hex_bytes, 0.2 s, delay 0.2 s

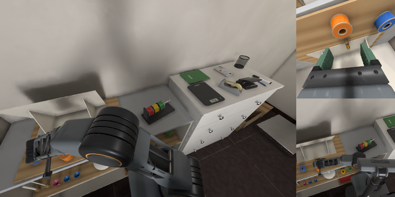R -422 553 224, -32 86 40, -92 -17 -36, 76. Base. Camera 658, 0 71 71, 100 0 0

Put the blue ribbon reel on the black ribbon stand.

866A1D88A7D97526BC31C800800800
